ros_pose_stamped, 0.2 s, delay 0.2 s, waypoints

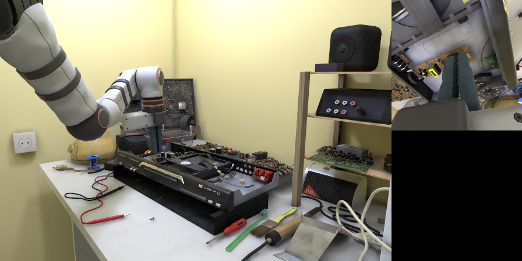R 480 -292 847, 6 -5 -100, -67 74 -8, 5. Camera -353 -533 1070, 97 14 -19, 15 -99 0
pose: {position: {x: 0.4801, y: -0.2918, z: 0.8474}, orientation: {x: -0.359, y: 0.933, z: -0.033, w: 0.018}}
gripper: {position: 0.0046}

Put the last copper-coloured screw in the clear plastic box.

pose: {position: {x: 0.5199, y: -0.2905, z: 0.8695}, orientation: {x: -0.629, y: 0.766, z: -0.125, w: 0.042}}
gripper: {position: 0.0000}
